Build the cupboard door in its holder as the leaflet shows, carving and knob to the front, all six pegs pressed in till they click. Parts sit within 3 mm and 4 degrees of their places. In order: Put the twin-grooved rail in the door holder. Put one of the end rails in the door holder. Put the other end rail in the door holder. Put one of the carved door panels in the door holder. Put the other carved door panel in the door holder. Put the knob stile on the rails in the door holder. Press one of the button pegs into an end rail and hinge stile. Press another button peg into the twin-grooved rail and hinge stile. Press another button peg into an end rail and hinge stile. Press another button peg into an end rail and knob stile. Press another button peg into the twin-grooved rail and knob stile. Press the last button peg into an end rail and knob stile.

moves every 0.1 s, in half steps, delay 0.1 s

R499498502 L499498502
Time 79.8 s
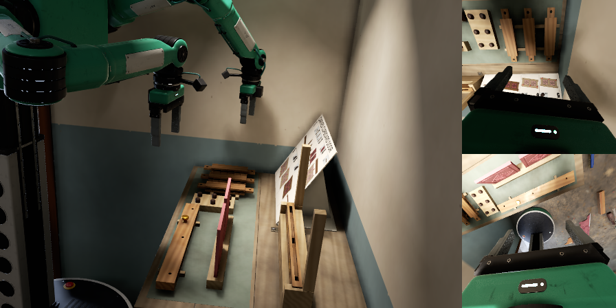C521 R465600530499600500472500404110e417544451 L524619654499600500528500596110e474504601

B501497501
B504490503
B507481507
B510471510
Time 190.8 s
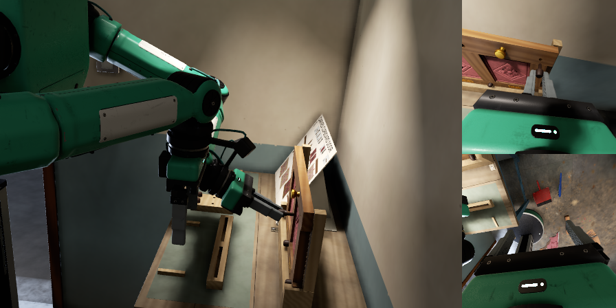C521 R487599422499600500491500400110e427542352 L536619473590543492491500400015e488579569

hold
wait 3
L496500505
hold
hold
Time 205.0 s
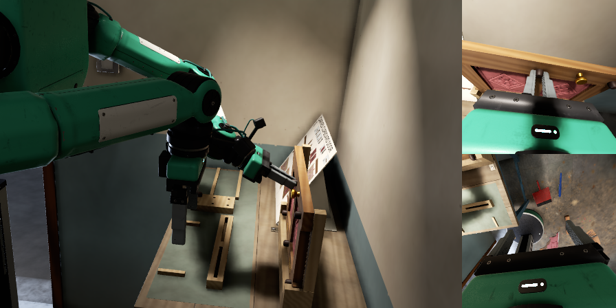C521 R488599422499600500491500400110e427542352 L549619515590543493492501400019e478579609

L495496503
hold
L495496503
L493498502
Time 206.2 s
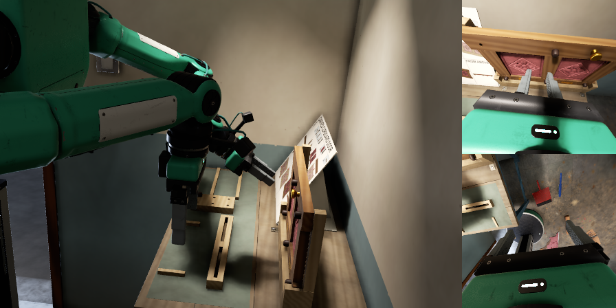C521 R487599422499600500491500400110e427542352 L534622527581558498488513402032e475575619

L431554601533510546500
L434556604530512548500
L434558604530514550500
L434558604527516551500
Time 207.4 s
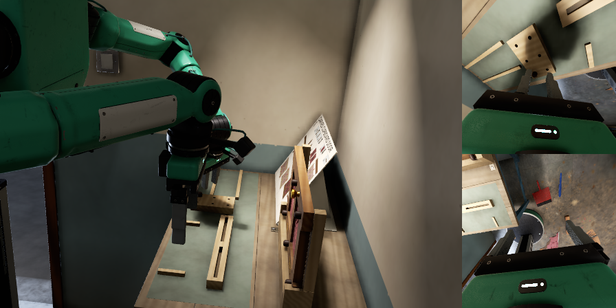C521 R487599422499600500491500400110e427542352 L492659593491595529429514431032e456560646

L469534545504508524500e520488489
L480524528502506515500e551454473
L491512518e554446469
L495504511501500502500e535464478
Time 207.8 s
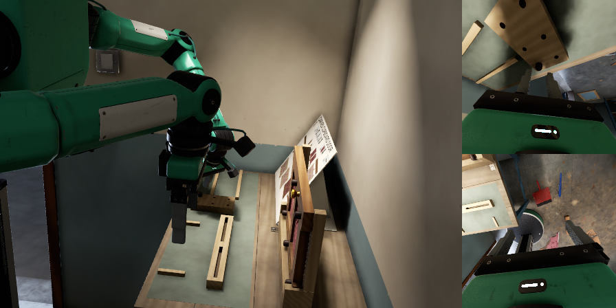C521 R487599423499600500491500400110e427542352 L485668604474591532423501436032e460556644

Le515486490
L498498501
L498498501
hold
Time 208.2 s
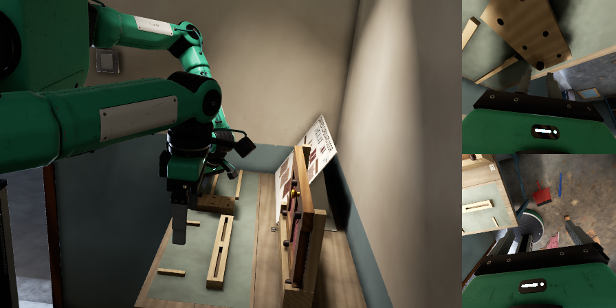C521 R487599422499600500491500400110e427542352 L485668606473590533423500436032e464551641

hold
hold
L499498498
L499498498
L499498498
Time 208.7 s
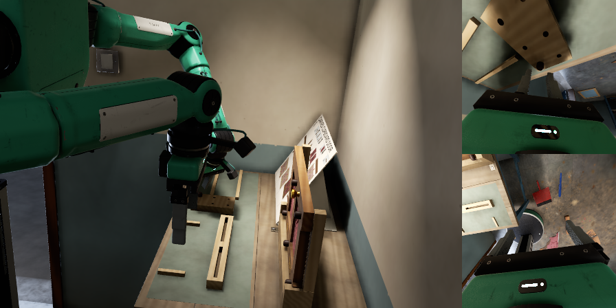C521 R487599422499600500491500400110e427542352 L485668606473590533423500436032e464551641

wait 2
L498500499
L498502501
L499508502
L498514501
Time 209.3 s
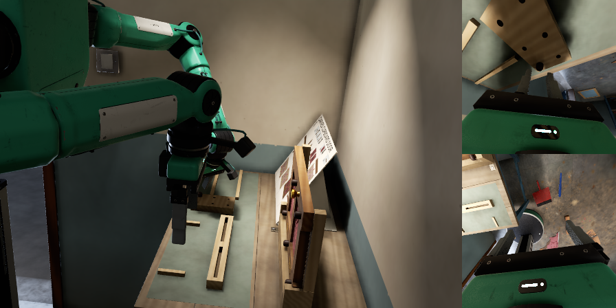C521 R487599422499600500491500400110e427542352 L485669606473590533423500436032e464551641

L498518499
L498518501
L498510499
L498504499498500499468
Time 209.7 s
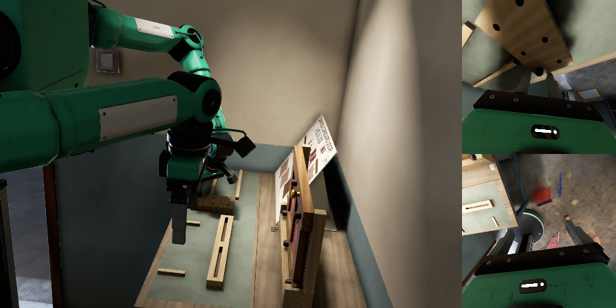C521 R487599422499600500491500400110e427542352 L485673606473590533423500436032e465554640

hold
hold
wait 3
L498496499
L498490499
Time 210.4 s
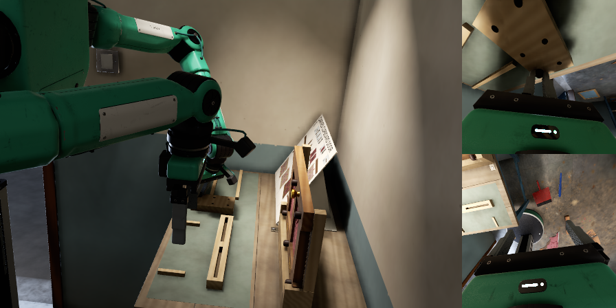C521 R487599422499600500491500400110e427542352 L485673606473591532423500436015e465554640

L499484502
L499478502
L498470499
L504462495502500494500
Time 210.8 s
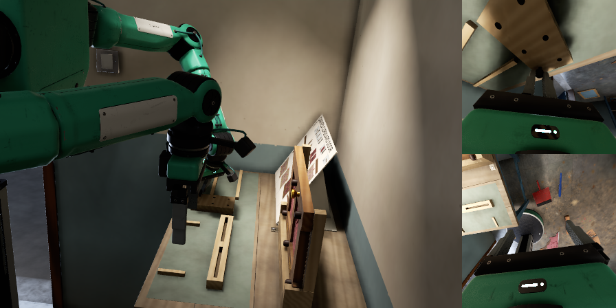C521 R487599422499600500491500400110e427542352 L485670606473591532423500436015e464553641

L509454490501496490500
L519448482498492479500e487466517
L530444473496490468500e482468520
L544442460493486457500e481480518
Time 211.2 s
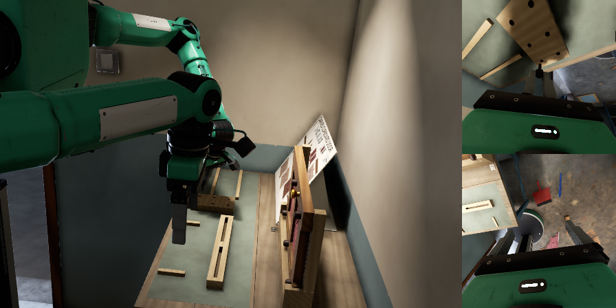C521 R487599422499600500491500400110e427542352 L488661603481593531426507434015e461547644

L557440451490480447500e484482514
L567438444485478442500e484488514
L573440437480478438500
L576440436476478437500
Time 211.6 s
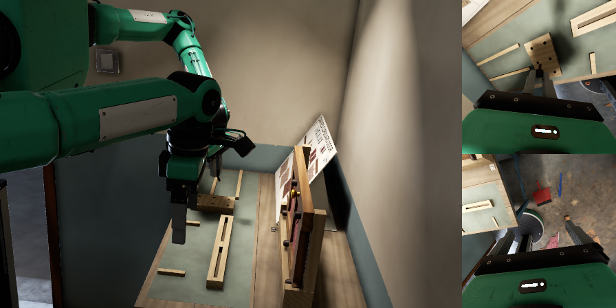C521 R487599422499600500491500400110e427542352 L501648593514596523442527423015e457543648

L578440434474480437500
L579442432469482438500
L579442430464482441500
L579444432461486444500
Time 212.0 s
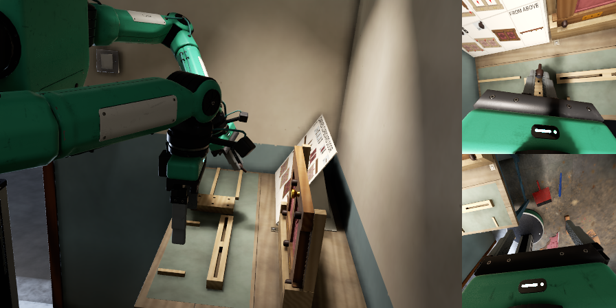C521 R487599422499600500491500400110e427542352 L518635578554583510470530409015e456546649

L577448438461488446500
L571454447465492453500e518536478
L560462454471494461500e520530479
L544472467479496471500
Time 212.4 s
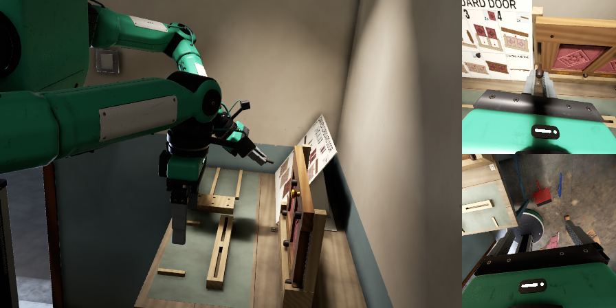C521 R487599422499600500491500400110e427542352 L535623565582557497488511401015e459553645

L531482479486498482500
L517492490492500490500
L507496496
L500498500498500499500
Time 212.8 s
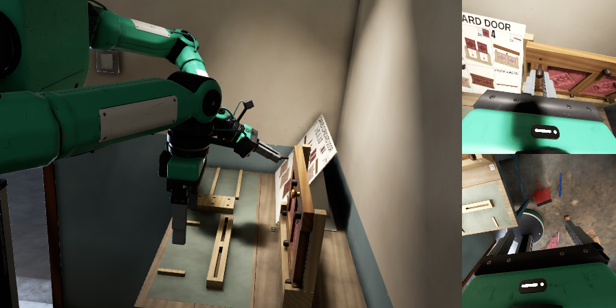C521 R487599422499600500491500400110e427542352 L543619559590543492491501400015e461557642

hold
hold
hold
hold
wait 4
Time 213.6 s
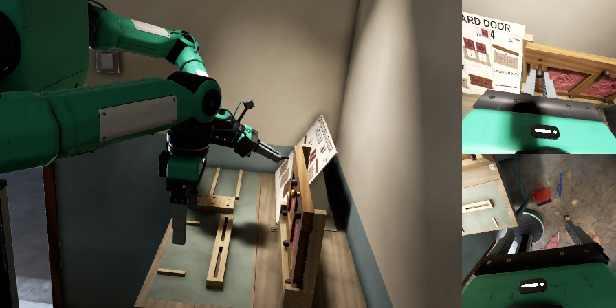C521 R487599422499600500491500400110e427542352 L544619559590543492491500400015e461558642

L499498502
L506498502
L510498501502498499500
L513498499
L515498498
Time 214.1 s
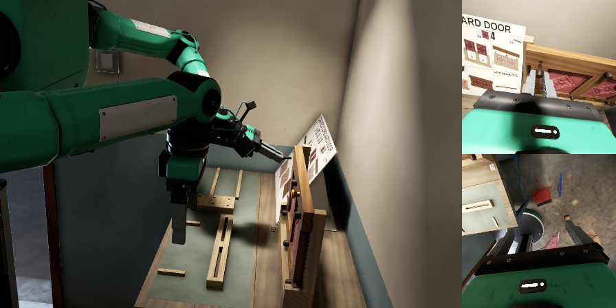C521 R487599422499600500491500400110e427542352 L546619559590542493492501400015e462558641

L517498498
L517498498
L517498498
L521498499
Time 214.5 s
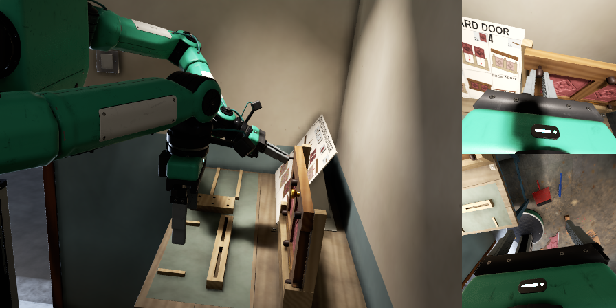C521 R487599422499600500491500400110e427542352 L549619559590542493492501400015e464558640

L523498500
L521498499
L518498501
hold
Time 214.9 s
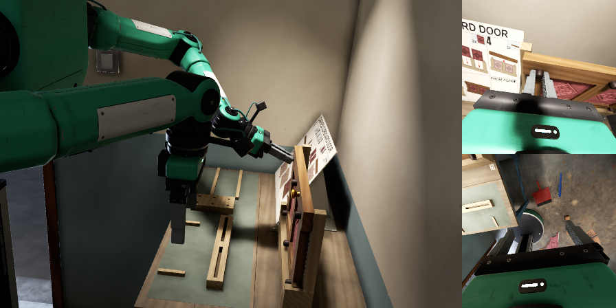C521 R487599422499600500491500400110e427542352 L552619559590543493492501400015e465558638

L512498501
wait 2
L504498501
L499498502501500498510
L498498501501500498507
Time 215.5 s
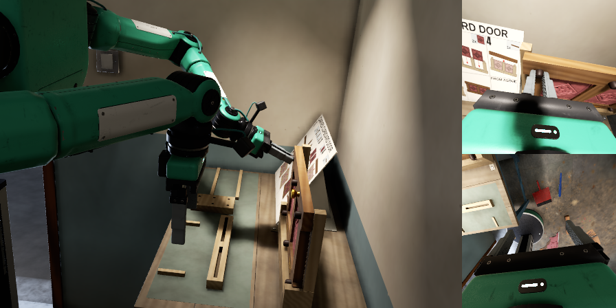C521 R487599422499600500491500400110e427542352 L552619559590543493492501400016e465558638

hold
hold
hold
L494496500
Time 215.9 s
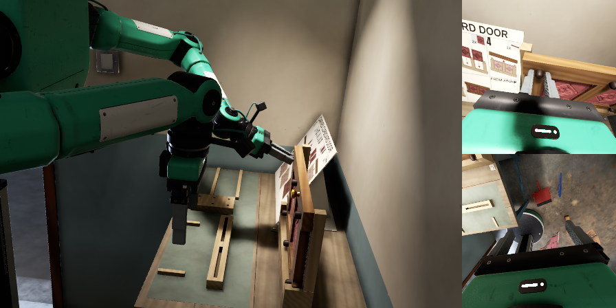C521 R487599422499600500491500400110e427542352 L552619559590542493492501400022e465558639

L491496502
L483490502
L468484502500500500540
L447474504500500500540
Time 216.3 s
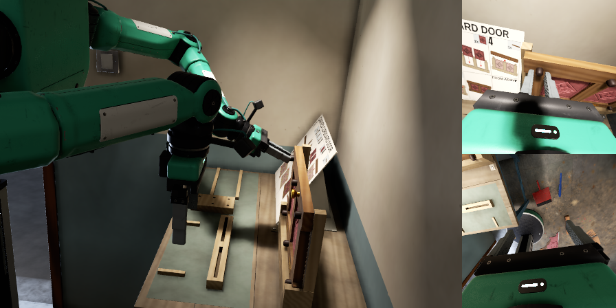C521 R488599422499600500491500400110e427542352 L550618559590542493492501400023e464558640

L428466507500500500540e474482528
L417460508500500500540e469480531
L415460508500500500537e467484528
L426468507
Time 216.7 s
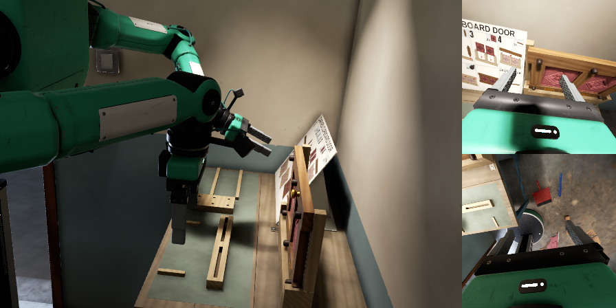C521 R487599422499600500491500400110e427542352 L534610560590542493492501400105e458554646

L443474503
L466484503
L483492502
L492496500
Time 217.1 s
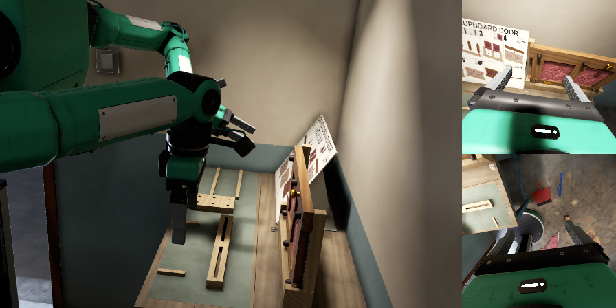C521 R487599422499600500491500400110e427542352 L523605561590542493492501400110e452552650

hold
hold
hold
hold
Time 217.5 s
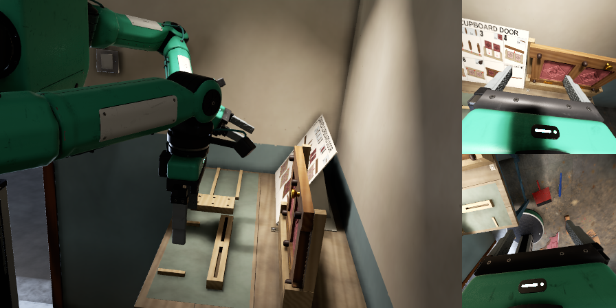C521 R487599422499600500491500400110e427542352 L523605561590542493492501400110e452552650

hold
hold
hold
hold
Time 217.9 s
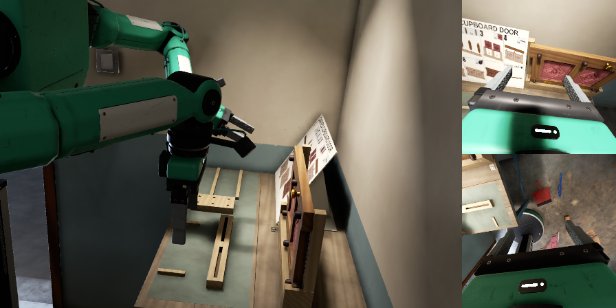C521 R487599422499600500491500400110e427542352 L523605561590542493492501400110e452552650

done
